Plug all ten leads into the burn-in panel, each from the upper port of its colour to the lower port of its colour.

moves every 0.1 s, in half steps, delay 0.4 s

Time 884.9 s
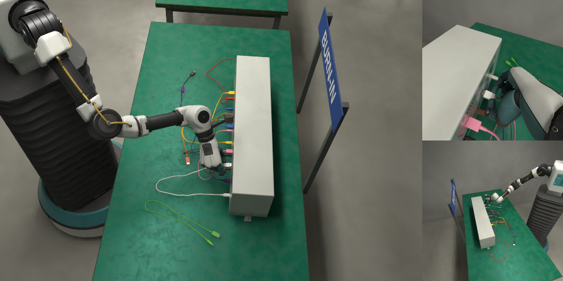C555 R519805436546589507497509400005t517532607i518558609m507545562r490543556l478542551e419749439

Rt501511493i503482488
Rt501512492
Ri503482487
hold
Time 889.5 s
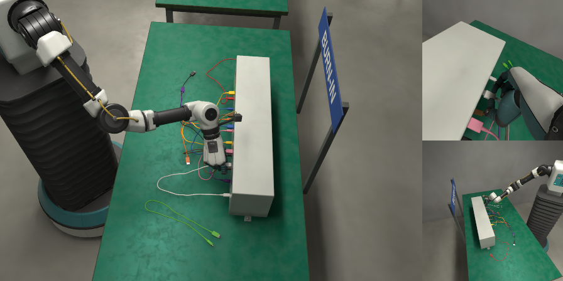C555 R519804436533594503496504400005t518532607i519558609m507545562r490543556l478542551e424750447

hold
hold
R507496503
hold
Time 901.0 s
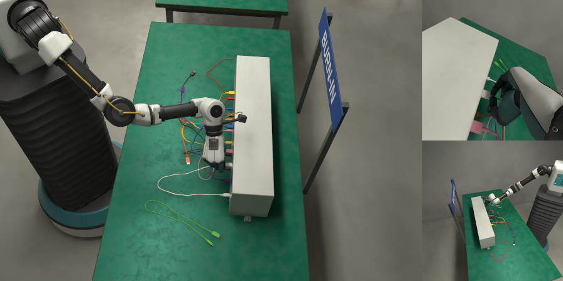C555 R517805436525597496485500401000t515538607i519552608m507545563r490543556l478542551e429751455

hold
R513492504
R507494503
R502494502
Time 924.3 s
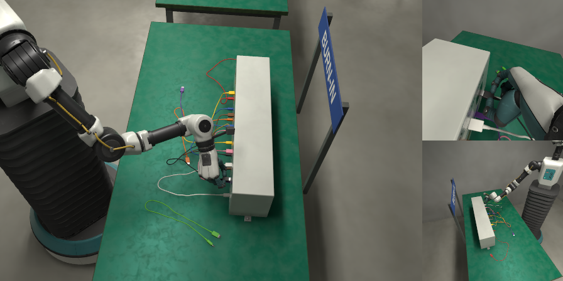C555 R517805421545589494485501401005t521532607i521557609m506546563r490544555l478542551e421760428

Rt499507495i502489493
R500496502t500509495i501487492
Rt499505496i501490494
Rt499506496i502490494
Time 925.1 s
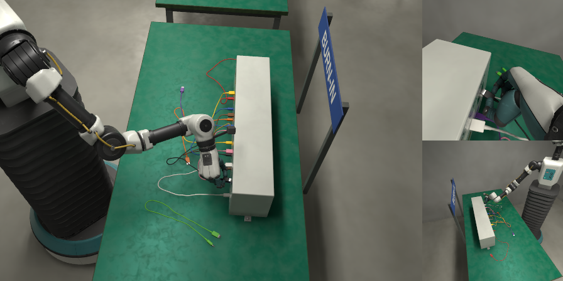C555 R518805421545589493485500401005t521532607i518557609m506546563r490544555l478542551e422760429

R492496499500490500500
hold
hold
hold
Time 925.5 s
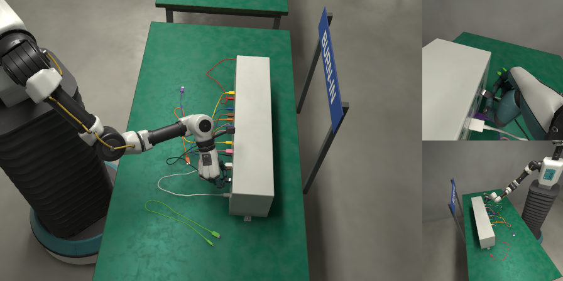C555 R518805421545589494486500401005t521532607i519557609m506546563r490544555l478542551e421760428

R500496500494492499500
R500494500490484499500
R500494498492480501500
R500494498496482501500
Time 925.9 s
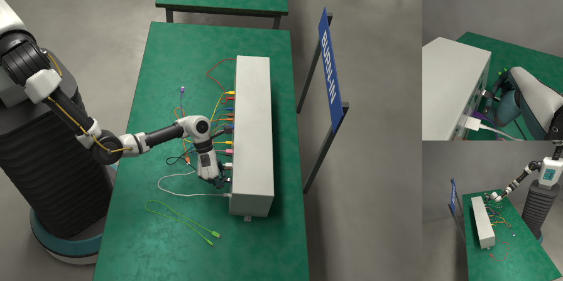C555 R517805421546589496491500400005t521532607i519557609m506546563r490544555l478542551e419761426

R500496498498488500500
hold
R500496502t497504496
hold
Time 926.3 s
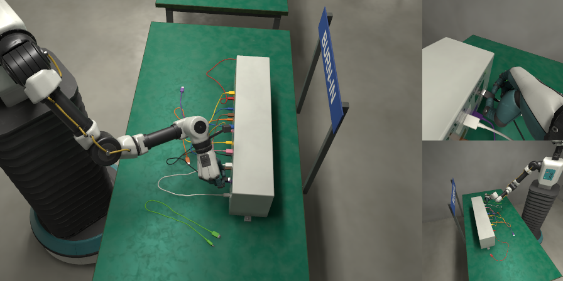C555 R517805421546589496500495400005t521532607i519557609m506546563r490544555l478542551e418761424

hold
hold
R498498500498502500500
R498498500498504500500
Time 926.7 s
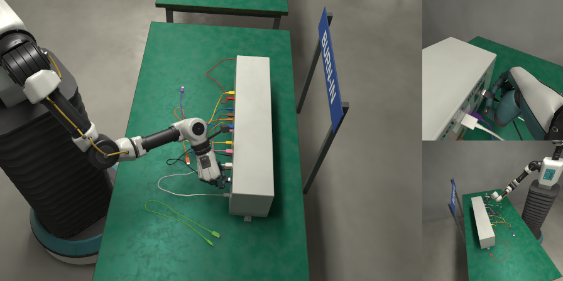C555 R517805421546589498505495400005t521532607i519558609m506546563r490544555l478542551e417761422

R500498502502502500500
R502496502504500499500
R502496500498500498500
R500496500490502499500
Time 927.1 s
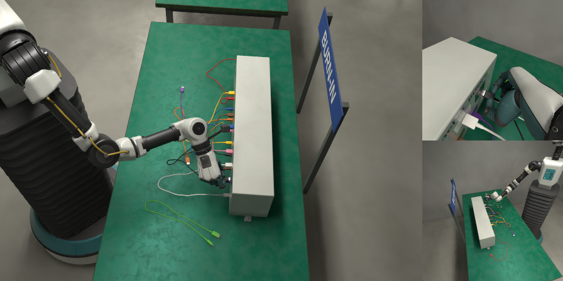C555 R517805421546589497505494400005t520532607i519558609m506546563r490544555l478542551e417761422

R500496502494502501500
R503496504502500500500
hold
R500496500
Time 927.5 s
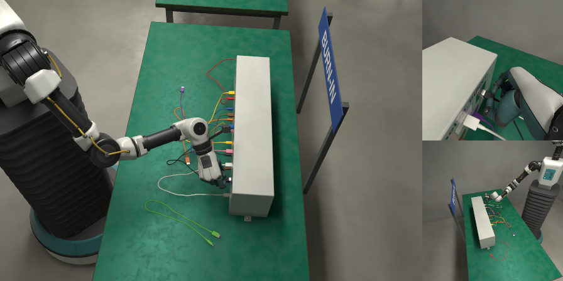C555 R518805421546589497504495400005t519532607i519558609m506546563r490544555l478542551e418761423

Rt498505496i502489494
Rt498506496i502488493
Rt498505496i502489494
R498496502t498503497i501491495
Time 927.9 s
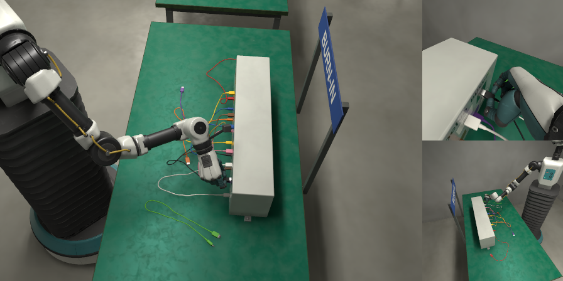C555 R518805421546589495503493400005t519532607i519558609m506546563r490544555l478542551e418761424

R494496503500504500500
R492496503500506500500
R494496503500506500500i502491494
R498494502502504500500
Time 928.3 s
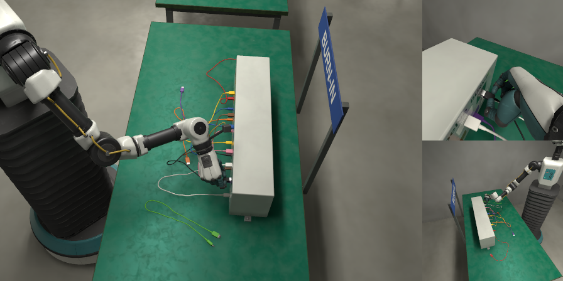C555 R518805421546589496503493400005t518532607i518558609m506546563r490544555l478542551e418761424

R500496502506502499500
R500496500502500500500
R500496500492500501500
R500496502490500501500
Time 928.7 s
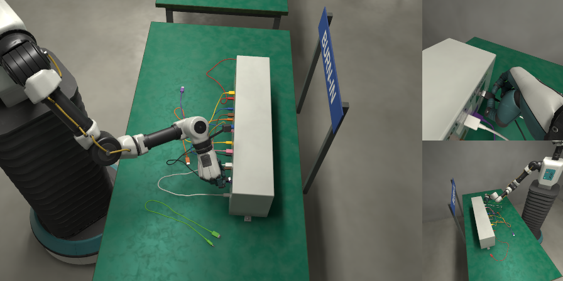C555 R518805421546589494500493400005t518532607i518558609m506546563r490544555l478542551e418761425

R501496504498500500500
R500496502504500499500
R500496500
R500496500502500500500
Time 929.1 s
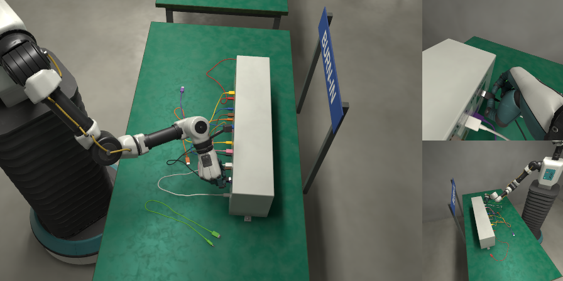C555 R518804421546589495500495400005t518531608i518558609m506546563r490544555l478542551e419761426

hold
hold
R496496501498502500500t500505496i502491495
R494496501t500504496i502491496
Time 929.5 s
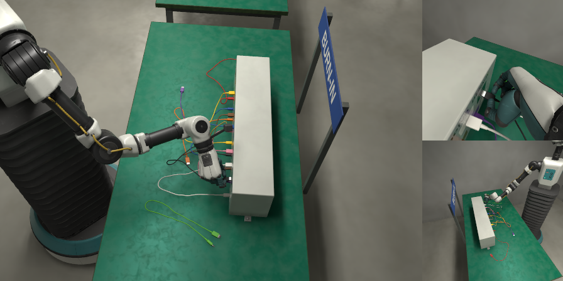C555 R518804421545589494499493400005t517531608i518558609m506546563r490544555l478542551e419761426

R494498501496504501500
R496500499496506501500
R496498499496504501500
R498498500
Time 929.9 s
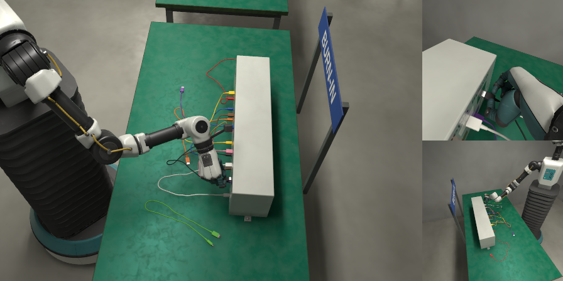C555 R518804421545589494499493400005t517531608i519558609m506546563r490544555l478542551e419761426

hold
hold
hold
R476496500
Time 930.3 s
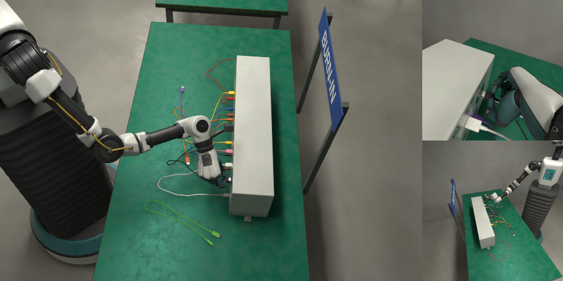C555 R518805420545589490496491400005t517532607i519558610m506546563r490544555l478542551e420761428

R455496497
R446500488502502502500
R450504475505504503500
R461512453505508509500
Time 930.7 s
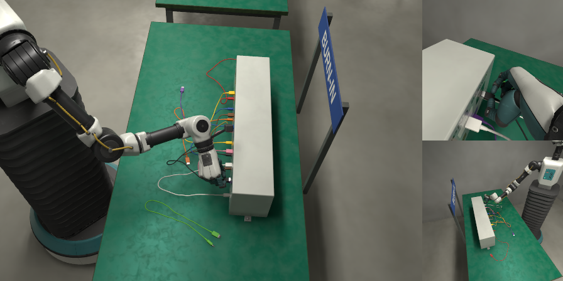C555 R518805420545589490496491401005t517532607i519558610m506546563r490544555l478542551e420761428

R474522433508510515500
R483530424511512519500t500504496i501491494
R485536429511512519500t500503497
R490548447508510513500t500505496i501490494
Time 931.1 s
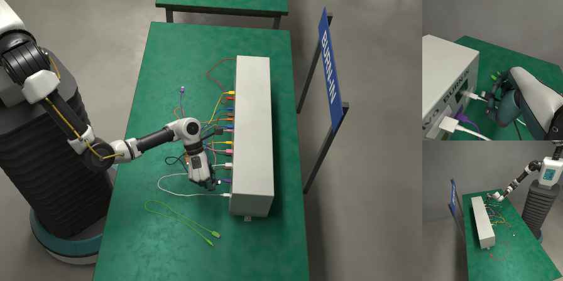C555 R509805418544589491495492400005t517532607i519558610m506546563r490544555l478542551e413762419

R495558466505506507500t500504496
R500562488503504504500
R504558499t500506496i501489494
R505546503t500507495i501488493
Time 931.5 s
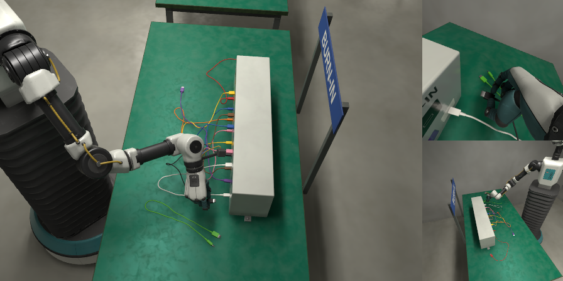C555 R504813402532595494487498401005t518532607i520558609m506546563r490544555l478542551e414756409

R502532502t501508494i502487492
R502520500t501507495i502488493
R500518500t500504496i502491495
Rt499504496
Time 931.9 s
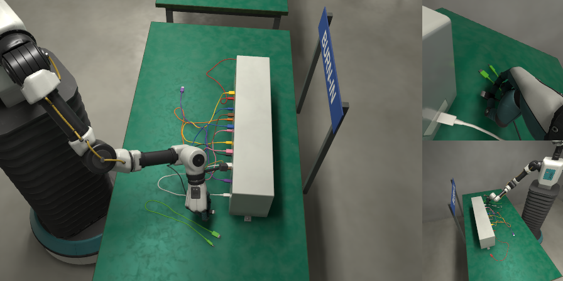C555 R504826399529596495485500401005t518532607i519558609m506546563r490544555l478542551e416759416

R498500502
Rt499505496i501490494
Rt499506495i502489493
Rt499508494i502487492
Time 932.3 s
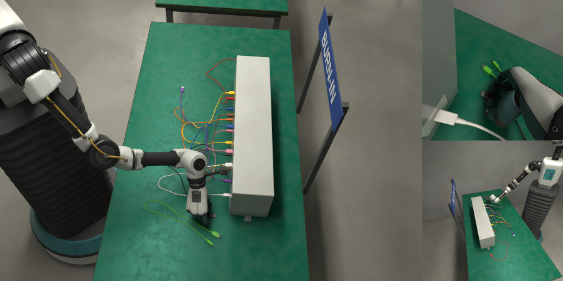C555 R505831399529596495485500401005t519532607i520557609m506546563r490544555l478542551e417760421

Rt500504497i501493496
R498498500t499500500i499499500
Rt500497500i497502500
Rt500495502i499504500
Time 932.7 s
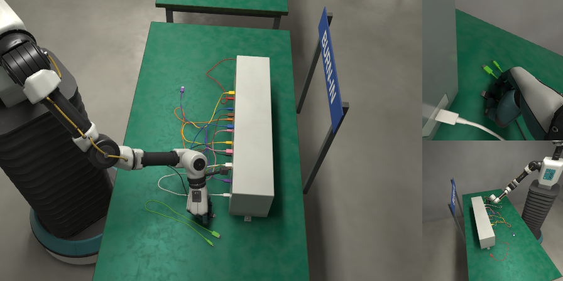C555 R505831399529596495485500401005t519532607i520558609m506546563r490544555l478542551e418760422

Rt500490501i499513500m500499503r500499502l500499501
R498494502t499493500i498510499m500499506r500497504l500500503
Rt499499498i498506499r500499505l500499503
Rm500500506r500497504l501498506
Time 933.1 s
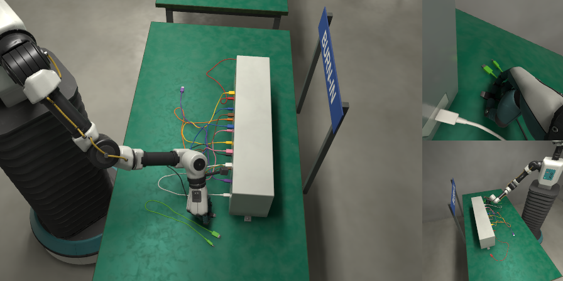C555 R505832399529596495485500401007t518531607i520558609m506546563r490544555l478542551e418760422

Rm500499505r500499506
Rm500499505l500500503
R498496500l500500502
R498492500r500500502
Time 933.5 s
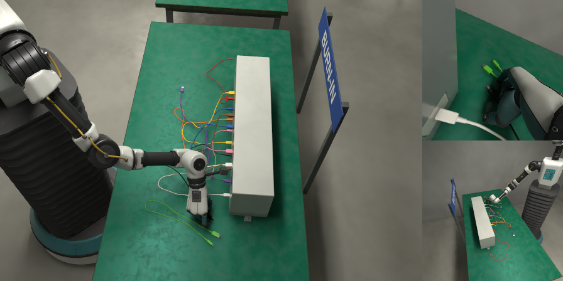C555 R505831400529596495485500401018t518524607i518569608m506544568r490542560l478541554e417760422

R498476500
R498464500500502500500l501500501
R496458501500508500500
R492466503500516500500
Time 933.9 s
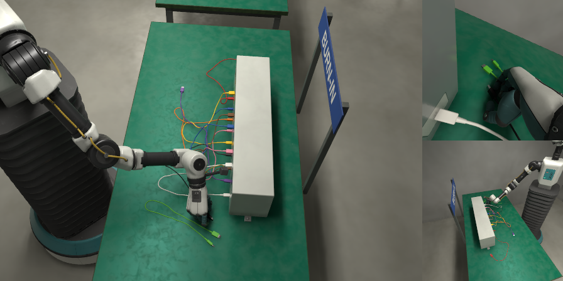C555 R505831399529596495485500401015t517526606i517569608m506543574r490540565l478540558e417760422

R491470509500524500500
R488478514500532500500
R486484514500536500500
R486486514500536500500
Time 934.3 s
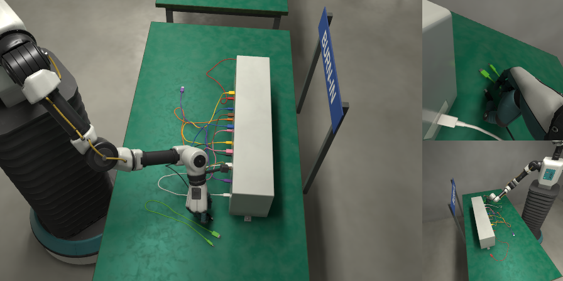C555 R504825399529596494481500402015t517526606i517569608m506543574r490540566l479539559e417759418

R486486512500536500500
R486486512500536502500
R486486512500536502500
R488486512500532500500
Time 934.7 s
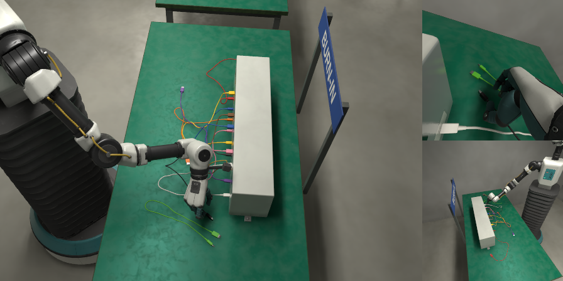C555 R503822401528595489463500407015t517526606i517569608m506543574r490540566l479539559e420759421

R489490510498526500500
R491492507498518500500
hold
hold
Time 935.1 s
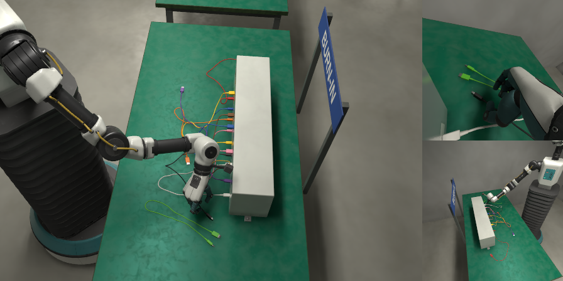C555 R500820403523596482438500421015t517526606i517569608m506543574r490540566l479539559e425757427

hold
R501500494502490500500
R504506489502480500500t500499500
R508512483500470500500
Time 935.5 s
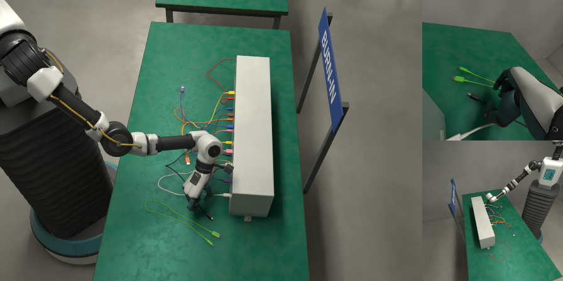C555 R499819404521596479430499428015t517526606i517569608m506543574r490540566l479539559e428756430

R509516480500464500500
R509518478500462500500
R509518480500462498500
R508520485500470498500
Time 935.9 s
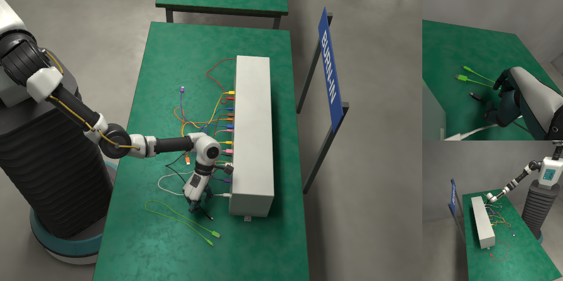C555 R500820403523596482437500422016t517525606i517569608m506543574r490540566l479539559e427756429

R504524489500480500500
R501524494500490500500
R495524497
R489514494
